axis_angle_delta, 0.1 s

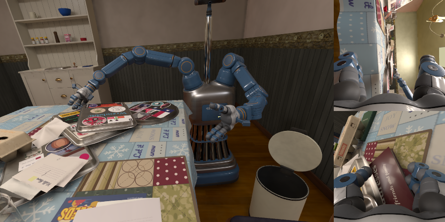R 314 -868 818, 59 -58 -56, -76 -17 -63, 66, tips 0 -45 116, 15 43 117, -15 45 117. L 648 -186 804, 35 -94 0, 0 0 100, 115, tips 0 72 116, 15 -71 118, -15 -71 118. Camera 1192 -394 1092, -92 5 -38, 8 99 -6

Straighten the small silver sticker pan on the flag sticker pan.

right position: 0.0 0.8 0.1; rotation: 0.99 0.16 0.07 0.1; gripper: 6.5; thumb: 0.0 0.0 0.0; index: 0.0 0.0 0.0; middle: -0.2 -0.3 0.0
left position: 0.0 0.0 0.0; thumb: 0.0 0.0 0.1; index: 0.0 0.0 0.0; middle: 0.0 0.0 0.0
